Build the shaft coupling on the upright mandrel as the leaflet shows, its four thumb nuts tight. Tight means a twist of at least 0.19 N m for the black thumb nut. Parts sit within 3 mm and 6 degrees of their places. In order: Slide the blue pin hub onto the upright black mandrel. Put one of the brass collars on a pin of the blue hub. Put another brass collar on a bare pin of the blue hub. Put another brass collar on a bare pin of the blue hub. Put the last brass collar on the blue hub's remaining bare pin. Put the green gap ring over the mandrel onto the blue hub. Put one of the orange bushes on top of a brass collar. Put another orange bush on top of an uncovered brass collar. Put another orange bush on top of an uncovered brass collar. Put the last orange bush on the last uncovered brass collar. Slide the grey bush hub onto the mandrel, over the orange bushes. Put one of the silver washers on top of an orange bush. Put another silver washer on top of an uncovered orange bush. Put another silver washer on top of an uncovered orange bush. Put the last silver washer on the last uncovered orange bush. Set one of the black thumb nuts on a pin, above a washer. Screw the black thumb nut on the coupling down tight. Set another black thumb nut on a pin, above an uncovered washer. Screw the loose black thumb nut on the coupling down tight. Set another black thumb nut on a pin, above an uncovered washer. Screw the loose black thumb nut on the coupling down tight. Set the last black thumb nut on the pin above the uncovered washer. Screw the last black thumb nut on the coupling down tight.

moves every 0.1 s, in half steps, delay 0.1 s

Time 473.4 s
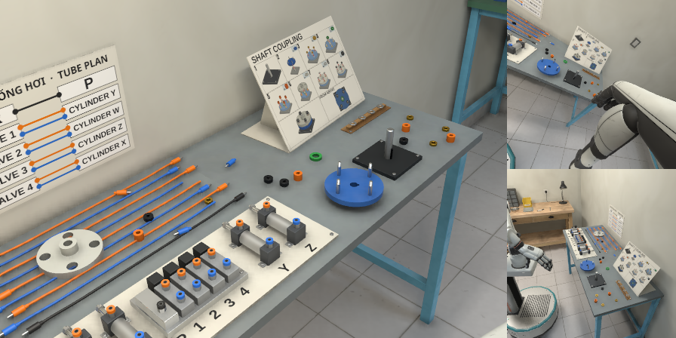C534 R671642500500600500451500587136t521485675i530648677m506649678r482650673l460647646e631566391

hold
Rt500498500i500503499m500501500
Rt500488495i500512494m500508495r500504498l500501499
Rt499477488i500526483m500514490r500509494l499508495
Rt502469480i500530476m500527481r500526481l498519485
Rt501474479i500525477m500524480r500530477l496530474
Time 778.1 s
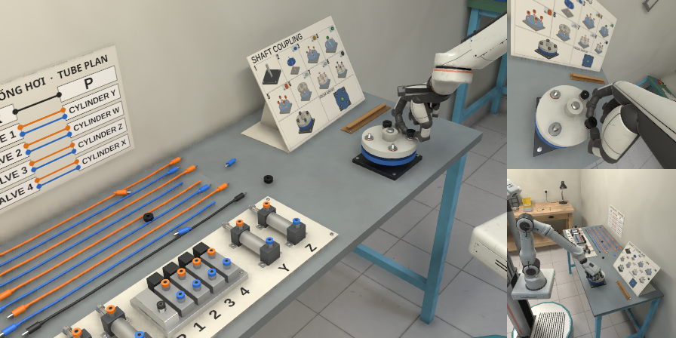C534 R604698576500600500490500600003t512548655i537581656m509563599r486559588l469557579e662566484

Rt510505497i494496497
Rt510505497i495495497
Rt509506497i496494497
Rt507507497i497494497
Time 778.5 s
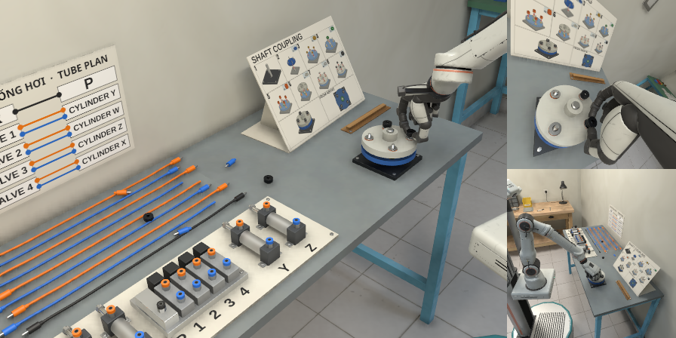C534 R604698576500600500490500600008t520545655i529585656m509563599r486559588l469557579e662566484

Rt503499500i498501500
Rt501496500i499504500
Ri500505500
Rt496497499i504503499
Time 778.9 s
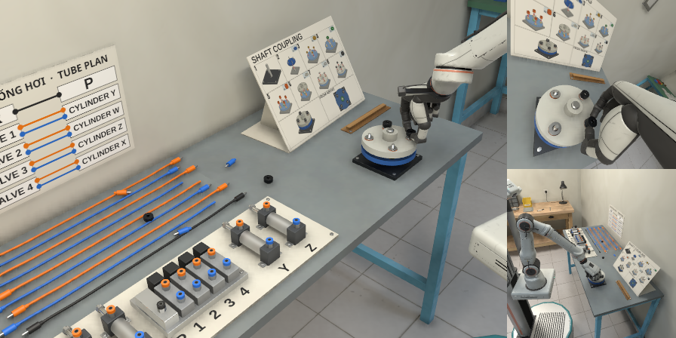C534 R604698576500600500490500600013t524541655i526587656m509563599r486559588l469557579e662566484

Rt490501500i509500500
Rt486504500i513496500
Rt488506500i512494500
Rt494507499i505493499
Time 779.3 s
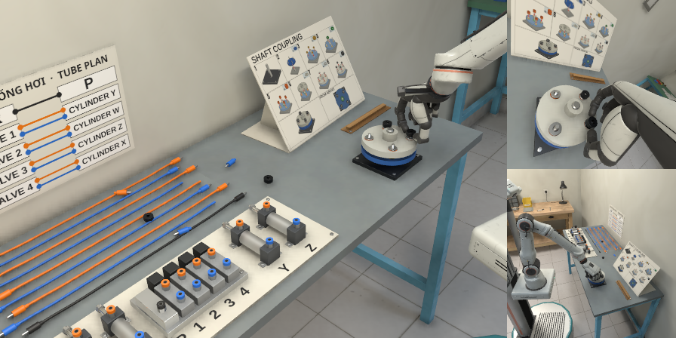C534 R604698576500600500490500600012t512543655i537587656m509563599r486559588l469557579e662566484

Rt502508499i499492499
Rt506509498i495491497
Rt507507499i495493498
Rt506505499
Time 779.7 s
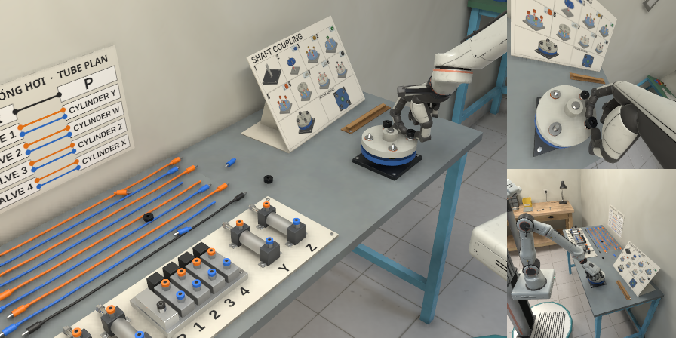C534 R604698576500600500490500600002t510549654i539580655m509563599r486559588l469557579e662566484

Rt507505498i495495497
Rt508504498i495496497
Rt509504498i494496497
Rt510504498i493496497
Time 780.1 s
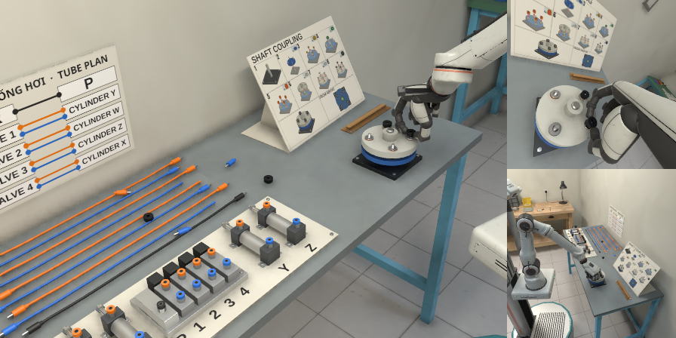C534 R604698576500600500490500600004t513547655i536582656m509563599r486559588l469557579e662566484

Rt510505497i493495497
Rt510506497i495494497
Ri497494497
Rt504500499i498501499
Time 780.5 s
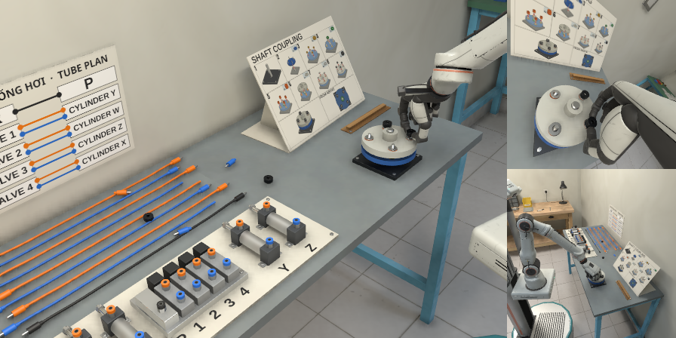C534 R604698576500600500490500600009t522544655i527585656m509563599r486559588l469557579e662566484

Rt502497499i499503499
Rt501495499i500505499
Rt498497500i502503500
Rt492499500i507501500
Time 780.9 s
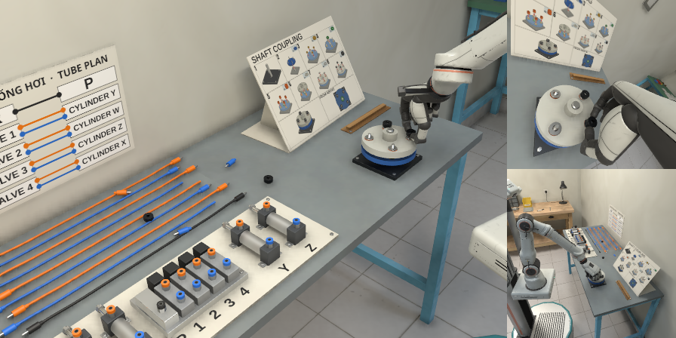C534 R604698576500600500490500600015t524540654i526589655m509563599r486559588l469557579e662566484

Rt487503500i512497500
Rt486506500i513494500
Rt492507500i508494500
Rt499508499i501493499
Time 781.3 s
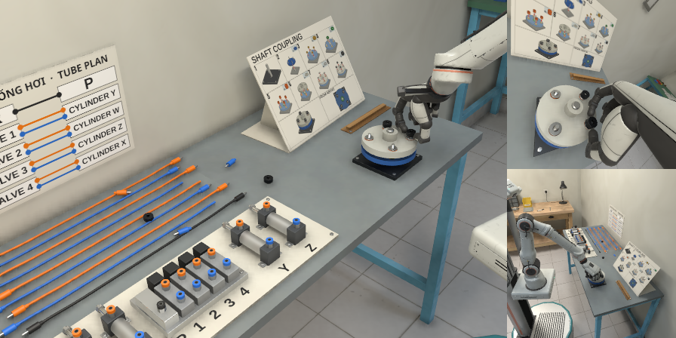C534 R604698576500600500490500600010t510544655i540585655m509563599r486559588l469557579e662566484

Rt505509499i496492498
Rt506509498i494491497
Rt506505499i495494498
Rt506505499
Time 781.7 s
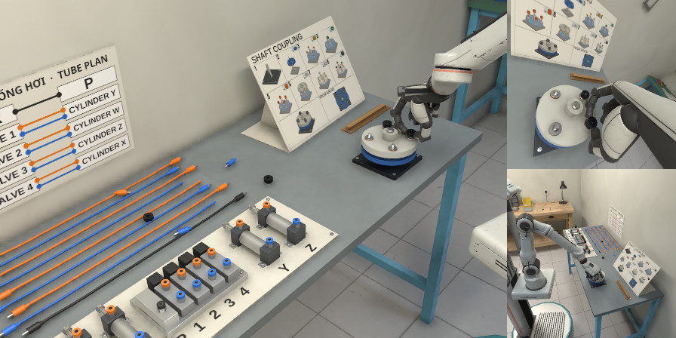C534 R604698576500600500490500600001t511549655i539580655m509563599r486559588l469557579e662566484

Rt507504498i495496497
Rt509504498i495496497
Rt510504497i494496497
Rt510505497i494496497
